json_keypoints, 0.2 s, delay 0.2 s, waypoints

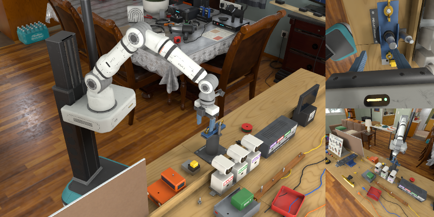R 665 -24 175, -1 0 -100, 93 -37 -1, 64. Base. Camera 1039 -1200 1127, -37 73 -57, 90 44 -1
{"arm": {"points": [665.3, -24.1, 295.2, 625.7, -8.7, 175.4, 703.5, -39.5, 174.9]}, "base": [0.0, 0.0, 0.000]}

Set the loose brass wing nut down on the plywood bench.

{"arm": {"points": [682.4, -47.4, 283.1, 642.7, -31.7, 163.4, 720.4, -62.5, 162.8]}}
